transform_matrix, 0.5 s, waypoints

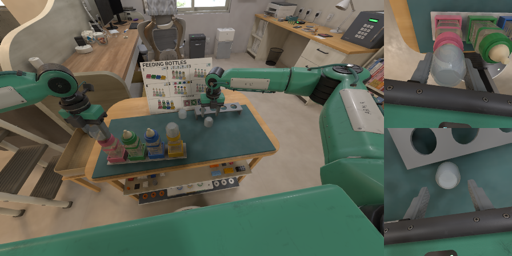R 616 -186 800, 1 0 -100, -6 -100 0, 67. L 472 285 901, -9 0 -100, -22 -98 2, 51. Base. Camera 131 -11 1283, 64 -10 -76, -15 -99 0
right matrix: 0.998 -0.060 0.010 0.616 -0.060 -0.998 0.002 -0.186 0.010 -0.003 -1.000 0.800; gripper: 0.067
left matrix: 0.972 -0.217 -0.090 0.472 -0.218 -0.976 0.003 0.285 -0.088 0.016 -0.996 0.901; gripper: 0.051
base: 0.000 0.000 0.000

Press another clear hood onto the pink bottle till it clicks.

right matrix: 0.999 -0.049 0.005 0.616 -0.049 -0.999 0.001 -0.186 0.005 -0.001 -1.000 0.800
left matrix: 0.972 -0.217 -0.090 0.473 -0.217 -0.976 0.009 0.285 -0.090 0.011 -0.996 0.888; gripper: 0.040
base: 0.000 0.000 0.001
